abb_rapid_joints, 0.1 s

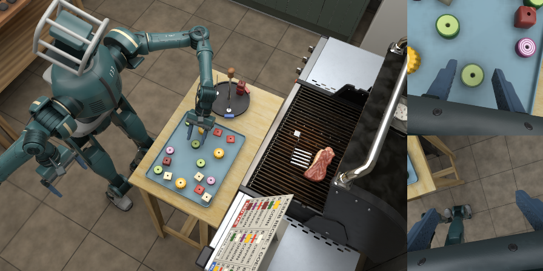R joints 156 82 -106 121 -66 114 -137, 303 -361 285, 29 -1 -96, 0 -100 1, 110. L joints 87 47 -89 101 -75 58 -31, 489 97 56, 10 -57 -82, -98 -18 0, 51. Torso joints 413. Base. Camera 943 -515 1453, -27 40 -87, 83 56 0
T_ROB_R: MoveAbsJ [155.8,81.9,-105.5,121.2,-66.4,114.3,-136.8], vmax, fine, tool0;
T_ROB_R: g_MoveTo 110.0;
T_ROB_L: MoveAbsJ [87.0,47.4,-89.1,101.1,-74.8,58.2,-31.2], vmax, fine, tool0;
T_ROB_L: g_MoveTo 51.0;
Set_torso [413.4];
Set_base [0.0,0.0,0.0];

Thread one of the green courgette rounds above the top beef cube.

T_ROB_L: MoveAbsJ [86.6,47.4,-89.2,101.0,-74.9,58.0,-31.4], vmax, fine, tool0;
